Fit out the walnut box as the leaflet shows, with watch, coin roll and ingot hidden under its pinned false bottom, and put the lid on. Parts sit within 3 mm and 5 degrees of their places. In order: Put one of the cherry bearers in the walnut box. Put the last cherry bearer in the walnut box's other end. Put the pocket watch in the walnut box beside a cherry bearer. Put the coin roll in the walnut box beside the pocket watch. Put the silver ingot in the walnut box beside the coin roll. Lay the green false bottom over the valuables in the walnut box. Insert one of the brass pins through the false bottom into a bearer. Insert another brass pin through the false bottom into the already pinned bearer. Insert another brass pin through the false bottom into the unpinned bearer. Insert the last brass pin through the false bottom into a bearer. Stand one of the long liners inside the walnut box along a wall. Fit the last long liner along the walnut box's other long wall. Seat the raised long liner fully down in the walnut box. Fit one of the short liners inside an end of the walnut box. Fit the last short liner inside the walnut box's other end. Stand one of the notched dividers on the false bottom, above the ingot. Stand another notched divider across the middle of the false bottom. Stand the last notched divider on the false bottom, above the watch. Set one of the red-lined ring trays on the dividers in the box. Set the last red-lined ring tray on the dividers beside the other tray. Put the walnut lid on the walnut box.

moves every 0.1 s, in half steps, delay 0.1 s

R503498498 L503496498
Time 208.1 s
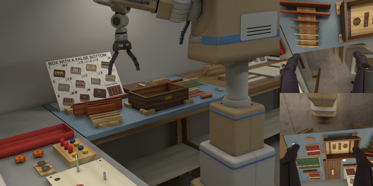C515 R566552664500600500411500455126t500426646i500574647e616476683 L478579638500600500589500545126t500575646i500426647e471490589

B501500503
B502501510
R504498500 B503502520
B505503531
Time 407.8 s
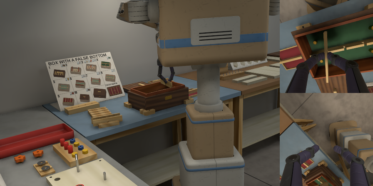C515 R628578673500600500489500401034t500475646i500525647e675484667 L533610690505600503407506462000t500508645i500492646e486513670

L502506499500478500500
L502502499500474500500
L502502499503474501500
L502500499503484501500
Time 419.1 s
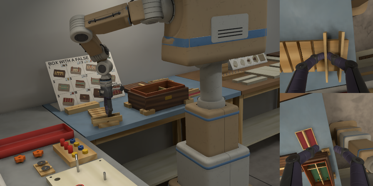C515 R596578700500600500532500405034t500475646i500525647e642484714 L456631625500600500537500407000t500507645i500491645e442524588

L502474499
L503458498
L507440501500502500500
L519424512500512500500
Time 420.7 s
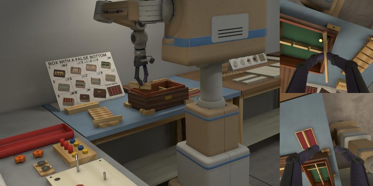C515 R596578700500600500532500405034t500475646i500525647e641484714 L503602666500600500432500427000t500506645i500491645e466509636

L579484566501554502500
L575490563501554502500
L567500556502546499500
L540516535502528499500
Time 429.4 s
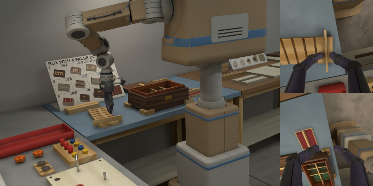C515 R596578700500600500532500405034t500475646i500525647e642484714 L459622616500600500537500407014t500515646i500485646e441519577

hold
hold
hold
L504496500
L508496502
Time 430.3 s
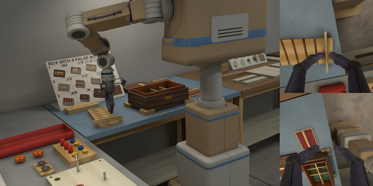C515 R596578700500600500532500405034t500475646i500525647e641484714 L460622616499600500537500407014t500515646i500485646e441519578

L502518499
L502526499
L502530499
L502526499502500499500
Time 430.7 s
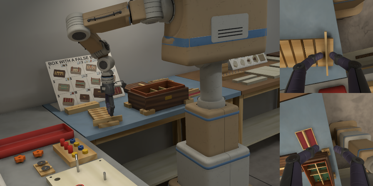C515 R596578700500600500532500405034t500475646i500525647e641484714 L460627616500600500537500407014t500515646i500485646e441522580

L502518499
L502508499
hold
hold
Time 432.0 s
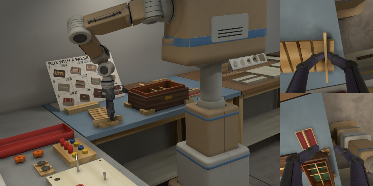C515 R596578700500600500532500405034t500475646i500525647e641484714 L460631616500600500537500407000t500507645i500491646e442524580

L502486499
L503476501t500473483
L505458501500502500500i500541470e498478504
L512446509500506500500
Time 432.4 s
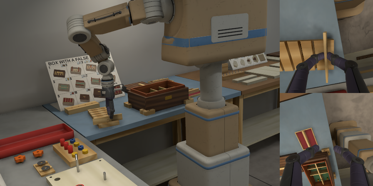C515 R596578700500600500532500405034t500475646i500525647e641484714 L460629617500600500537500407000t500507645i500491646e441523579

L531446535500520500500
L553450560498534501500
L564458572498540501500
L569462576498542501500
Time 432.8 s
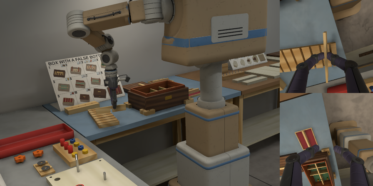C515 R596578700500600500532500405034t500475646i500525647e641484714 L468617626500600501519501402000t500507645i500491646e442518592

L569462576500542500500
L568462574500544500500e534480605
L567464572500542500500e540476599
L568464574499542498500e549478594
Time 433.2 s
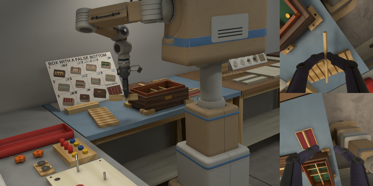C515 R596578700500600500532500405034t500475646i500525647e641484714 L482609643500600500486500401000t500507645i500491646e449514614

L568462574499542498500e555462588
L568462574500542500500e562460584
L565464573500542500500e562466573
L564468572502542499500
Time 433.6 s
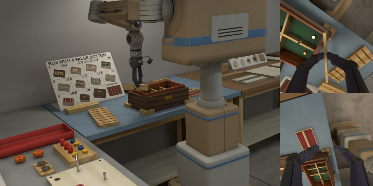C515 R596578700500600500532500405034t500475646i500525647e641484714 L497602659500600499455499411000t500507645i500491646e462506632

L557490564502538499500
L549514553502532499500
L529528530502518499500
L508530507
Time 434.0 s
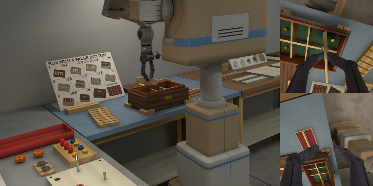C515 R596578700500600500532500405034t500475646i500525647e641484714 L509601673500600500433500426000t500507645i500491646e474508641

L498520497
hold
hold
L501498497501500502500
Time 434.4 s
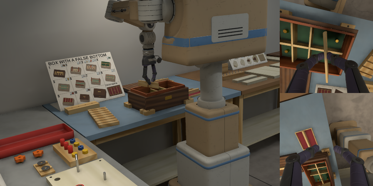C515 R596578700500600500532500405034t500475646i500525647e642484714 L509605673501600500433500426000t500507645i500491646e474510642

hold
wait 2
Lt500474484i500541469
L498498497
L497498495
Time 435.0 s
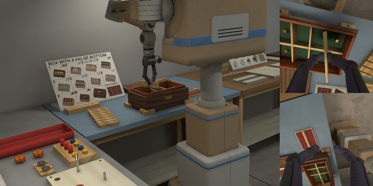C515 R596578700500600500532500405034t500475646i500525647e642484714 L509605673500600500433500426000t500507645i500491646e474510642

hold
L498496497
hold
hold
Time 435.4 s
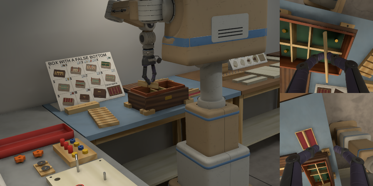C515 R596578700500600500532500405034t500475646i500525647e642484714 L509605673500600500433500426000t500507645i500491646e474510641

L502502496506500494500
L503508498512500489500
L501514497509500492500
L498516497
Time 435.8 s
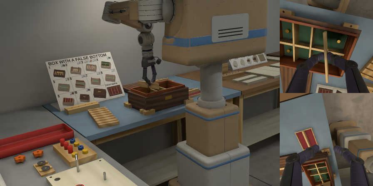C515 R596578700500600500532500405034t500475646i500525647e642484714 L509607673505600505433507426000t500507645i500491646e471511639

L501518497502502499500
L501518497500508500500
L498514497500516500500
L498508497502522499500
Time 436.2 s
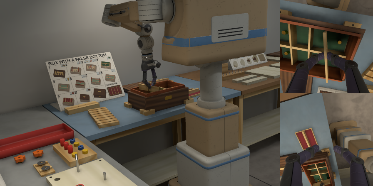C515 R596578700500600500532500405034t500475646i500525647e642484714 L509611673505600505428508431000t500507645i500491646e470514639

L497504495502526499500
L497502495500526500500
L498500497
L499498498500504500500
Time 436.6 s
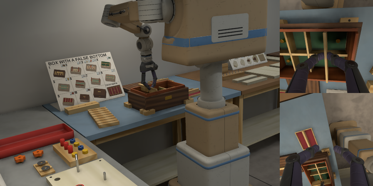C515 R596578700500600500532500405034t500475646i500525647e642484714 L508613673506600505418508443000t500507645i500491646e470514639

hold
hold
L500498496
L500500496
L501502495
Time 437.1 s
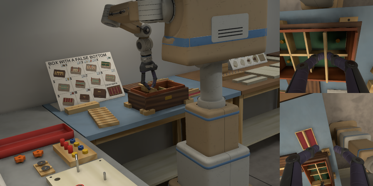C515 R596578700500600500532500405034t500475646i500525647e642484714 L508613673507600505418508443000t500507645i500491646e470515638

L501506497e508500507
L501508497
L502508499
L501508497
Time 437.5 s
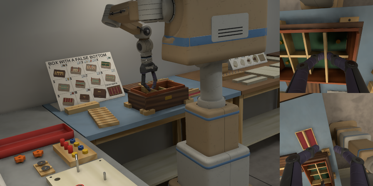C515 R596578700500600500532500405034t500475646i500525647e641484714 L509615673507600505418508443000t500507645i500491646e471515639

L499508498
L501508497
L501508497
L501506497t500475485i500542468
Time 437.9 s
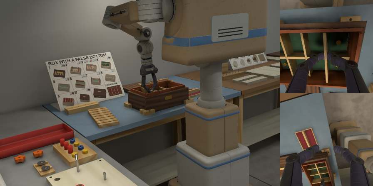C515 R596578700500600500532500405034t500475646i500525647e641484714 L509617673506600505418508443000t500507645i500491646e471517639

L501502497
L498500497
hold
hold
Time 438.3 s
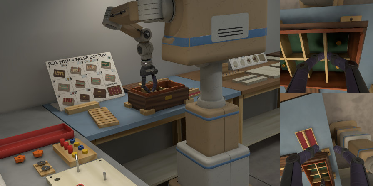C515 R596578700500600500532500405034t500475646i500525647e641484714 L508618673507600505418508443000t500507645i500491646e471517639

L501500497
L501506497
L501508497
L501508497
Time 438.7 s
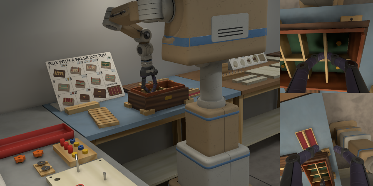C515 R596578700500600500532500405034t500475646i500525647e641484714 L508620673507600505418508443000t500507645i500491646e471518639

L501508497
L501508497
L499506498
hold
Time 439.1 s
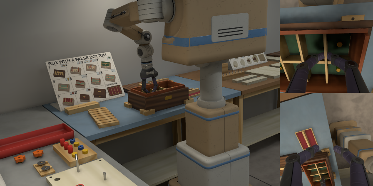C515 R596578700500600500532500405034t500475646i500525647e641484714 L509622673507600505418508443000t500507645i500491646e472520639

hold
R493508504500498500500t500505500i500495500 Lt500480489i500534478
R485524511500496500500 L501498497t500493497i500513494
R473544522500492500500t500505500i500495500 L501490497t500501500i500499500
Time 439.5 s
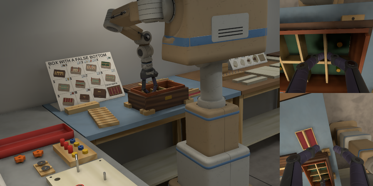C515 R595581702500600500533500406027t500478646i500522647e640486715 L509622673506600505418508443000t500507645i500491646e472520639

R463560532500488500500t500505498i500491497 L498478497501502502500t500503500i500497500
R458572540501486502500t500501500i500499500 L492466486501514502500t500504500i500496500
R457576541503484501500 L487456473499530503500t500506500i500496500
R457576541503484501500i500502501 L477438460500548504500i500497499
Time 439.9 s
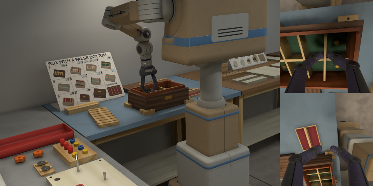C515 R586596710501600499543499410021t500481646i500518646e630497717 L507615670506600505412507453010t500513646i500486647e469515638

R457576541502486503500 L470426451500560504500
R454576540502486503500 L468418444499566505500i500499500e468426468
R455576542503486501500e437554487 L467418443499566505500e472422463
R458572540503486501500e436552481 L468420444497566506500i500501500
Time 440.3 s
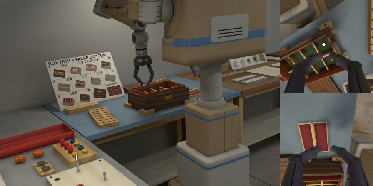C515 R577611718501600499551499414022t500480646i500519647e622507717 L501601661504600504400504492014t500515646i500484646e463503633

R459568537502486503500 L468418444496568505500i500501500
R470550529502490503500 L469422446495566503500
R482528517504494502500e479540487 L472428451496560505500
R492512507 L481444463498544504500
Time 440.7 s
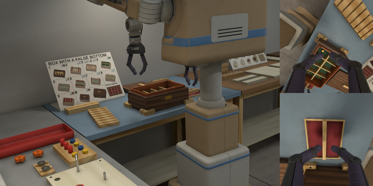C515 R569625726500600499559499419022t500480646i500519647e609520712 L493582648501600501411500545014t500515646i500485646e456486618

L491462475497528502500
L496480489496514500500
hold
hold
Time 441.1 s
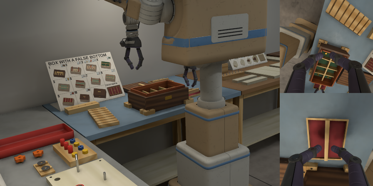C515 R569626727500600500559500419022t500480646i500519647e609521712 L491577645500600500418500557014t500515646i500485646e455482614

hold
hold
hold
L504498500
hold
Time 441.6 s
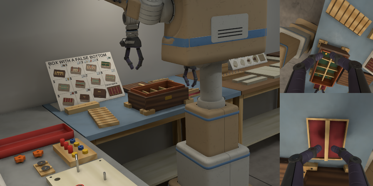C515 R569626727500600500559500419022t500480646i500519647e610521712 L491578645500600499418501557014t500515646i500485646e455482615

hold
L503496498
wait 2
R503510498500498500500
R503524498
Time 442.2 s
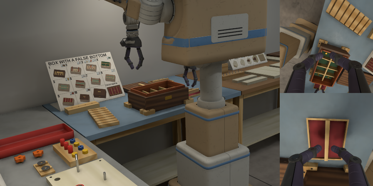C515 R569626727500600500559500419022t500480646i500519647e609521712 L491577645500600499418501557014t500515646i500485646e455482615

R502530496500500500500
R501530497
R501526497
R502520496
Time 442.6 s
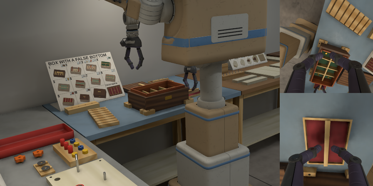C515 R569633727500600500559500420022t500480646i500519647e607527710 L491577645500600499418501557014t500515646i500485646e455482615

hold
R503500498
hold
hold
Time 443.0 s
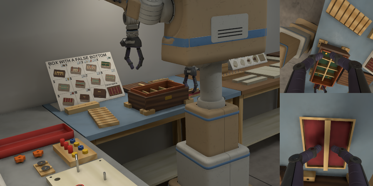C515 R569635726500600500559500420022t500480646i500519647e607528709 L491577645500600499418501557014t500515646i500485646e455482615

Rt500505500i500495500
hold
Rt500505500i500495500
Rt500505500i500495500
Rt500505500i500495500
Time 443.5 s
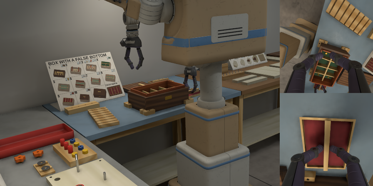C515 R569635726500600500559500420011t500486646i500514647e607528709 L491577645500600499418501557014t500515646i500485646e455482615

Rt500501500i500499500
Rt500511495i500483492
Rt500521488i500468481
R502496499t500528482i500459471
R502486499i500461472
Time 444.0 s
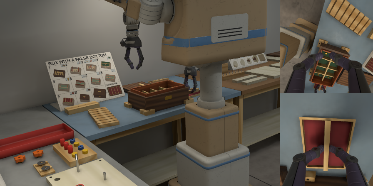C515 R569635726500600500559500420006t500489645i500511646e607528709 L491577645500600499418501557014t500515646i500485646e455482615

R502470496t500527484i500460472
R503450482
R504430470
R506422455
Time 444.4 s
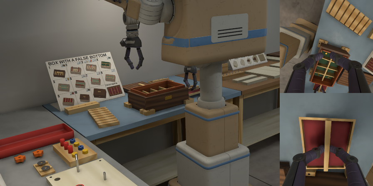C515 R569628724500600501559501420005t500490645i500511646e611520713 L491577645500600499418501557014t500515646i500485646e455482615

R505420444
R507424443
R506430446
R505446460
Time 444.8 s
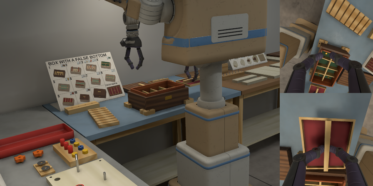C515 R570613715499600501559501420005t500490645i500511646e615512715 L491577645500600499418501557014t500515646i500485646e455482615

R504466475
R504482486
hold
hold
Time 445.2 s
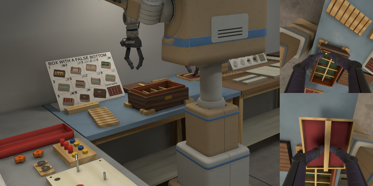C515 R570605709500600500559500420005t500490645i500511646e616507715 L491577645500600499418501557014t500515646i500485646e455482615

R501498497
B500500501
B500499505
B500497513
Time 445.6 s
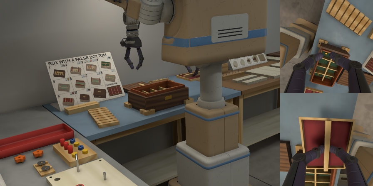C515 R570605709500600500560500420005t500490645i500511646e616507715 L491577645500600499418501557014t500515646i500485646e455482615

B501495522
B501493530
B501491539
L503498498 B501490547
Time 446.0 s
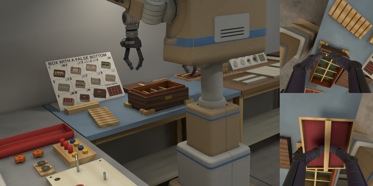C515 R566605709500600500564500423005t500490645i500511646e611507719 L491577641500600499414501551014t500515646i500485646e457482608

B501488553
B502486560
B502485566
B502485570
